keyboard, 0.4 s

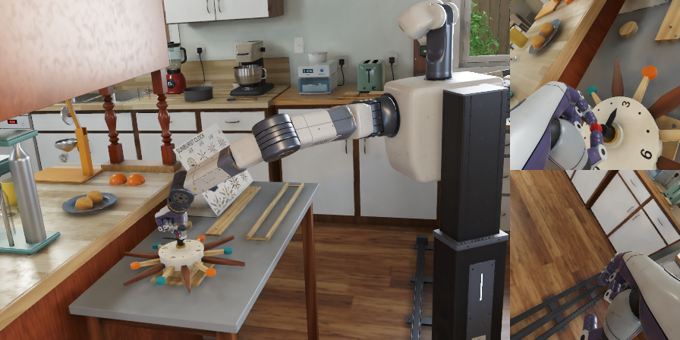R 629 576 2085, 0 100 0, -28 0 96, 27, tips 16 18 107, 16 76 107, 6 44 74, -10 41 66, -22 39 60. L -281 677 1527, -2 100 4, 57 4 -82, 2, tips 18 -34 106, 18 -58 108, 6 -45 63, -10 -43 56, -22 -42 50. Base. Camera 1593, -2 30 95, 100 8 0

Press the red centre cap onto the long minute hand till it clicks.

R> x1 L> f3 x2
